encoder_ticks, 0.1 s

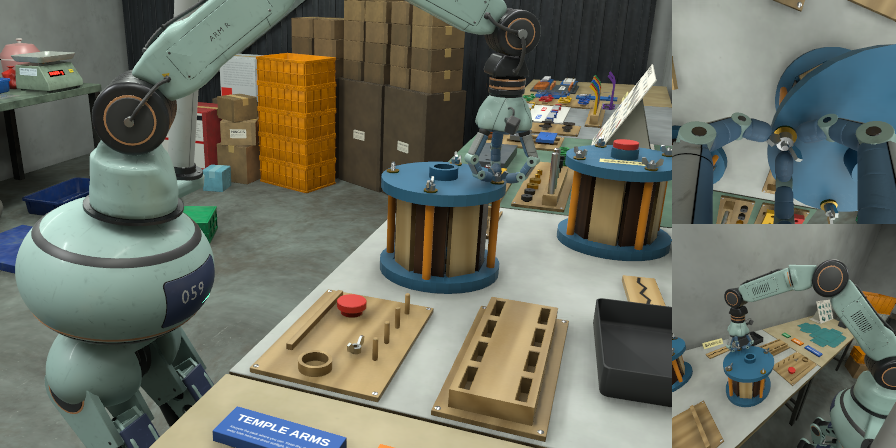R joints -28 37 72 -4 64 -138, 518 280 187, -1 0 -100, -98 21 1, 28, tips 0 -22 134, 19 11 132, -20 11 133. Torso joints 270. Base. Camera 698 -905 516, -36 87 -33, 92 38 0
1727,2467,2870,2000,2778,478,28,0,-22,134,19,11,132,-20,11,133,270,0,0,2048

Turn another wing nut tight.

1725,2466,2873,1999,2777,328,26,0,-25,133,15,8,132,-16,8,133,270,0,0,2048
